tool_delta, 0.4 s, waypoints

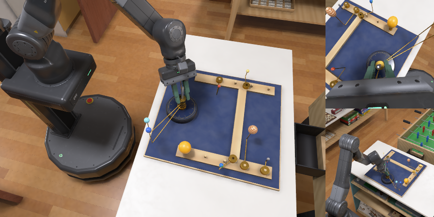R 40 663 432, 17 88 -44, -93 0 -37, 25. Camera 758, -3 86 51, 100 4 0

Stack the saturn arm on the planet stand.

R496500507500499500512
